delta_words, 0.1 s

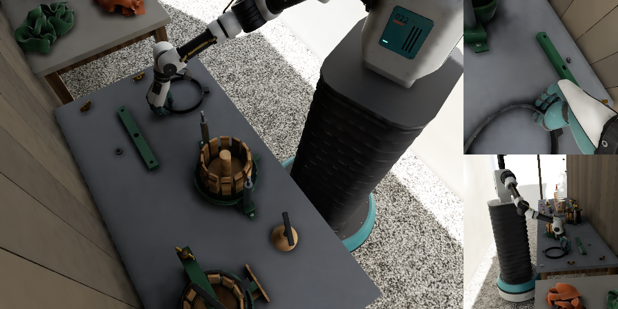R -249 1084 803, 12 97 19, -53 23 -82, 13, tips 15 33 124, 21 61 125, 4 61 126, -12 62 122, -27 63 110. Base. Camera 1104, -1 87 48, 100 1 0

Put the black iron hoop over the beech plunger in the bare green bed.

R left 1 down 2 tipaway 0 open 1t500500500i500500500m500500499r500500500l500500500 B500500500
